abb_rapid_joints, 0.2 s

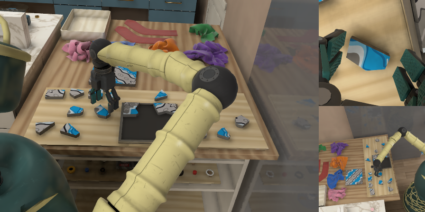R joints 116 3 79 97 116 78 -95, 581 256 876, -1 -1 -100, 6 -100 1, 82. Torso joints 422. Base. Camera -63 -492 1615, 64 47 -60, 63 -77 6
MoveAbsJ [116.1,3.1,78.6,97.4,115.8,78.4,-94.5], vmax, fine, tool0;
g_MoveTo 81.9;
Set_torso [421.6];
Set_base [0.0,0.0,0.0];

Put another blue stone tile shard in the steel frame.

MoveAbsJ [116.0,3.0,78.5,97.4,115.7,78.1,-94.3], vmax, fine, tool0;
Set_base [-0.1,0.0,0.0];
